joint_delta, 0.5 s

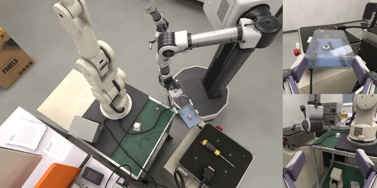R joints 77 7 104 103 -98 -26, 399 -88 163, 38 92 0, 92 -38 0, 96. L joints 82 -16 90 -62 -78 8, 364 346 140, -23 96 -18, 97 24 0, 87. Torso joints 785. Camera 645 680 1174, -5 -43 -90, -97 23 -5

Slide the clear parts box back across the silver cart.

L453476493287456537482
